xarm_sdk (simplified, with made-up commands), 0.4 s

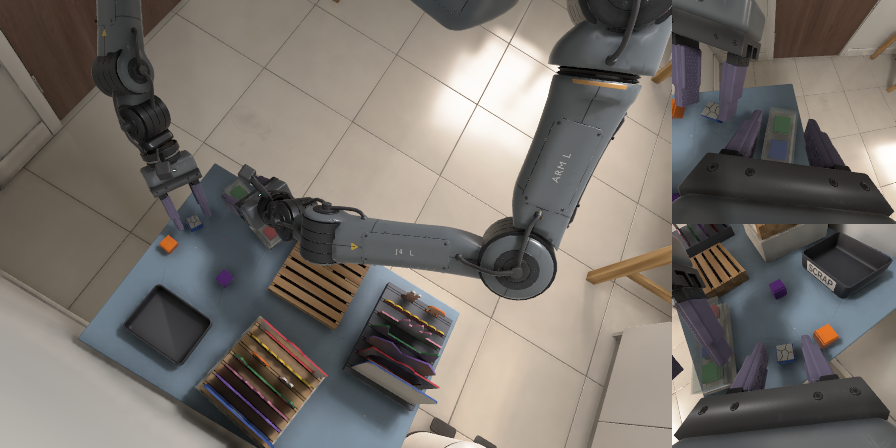R 422 -84 38, 25 70 -67, 94 -34 0, 48. L 320 -45 54, -12 -68 -73, -99 17 0, 60. Base. Camera 610 190 947, -38 -5 -92, -60 77 21
right.set_servo_cartesian([422.2, -84.3, 38.1, -179.7, -48.1, 70.0])
right.set_gripper_position(432)
left.set_servo_cartesian([319.6, -44.5, 53.8, 179.9, -43.4, -99.7])
left.set_gripper_position(545)
base.move(0.0, 0.0, 0.0)

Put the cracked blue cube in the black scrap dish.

right.set_servo_cartesian([423.4, -80.6, 26.1, -179.8, -48.1, 70.0])
right.set_gripper_position(170)
left.set_servo_cartesian([293.6, 12.3, 103.8, 179.8, -43.2, -99.7])
left.set_gripper_position(850)
base.move(-0.1, 0.0, 0.0)
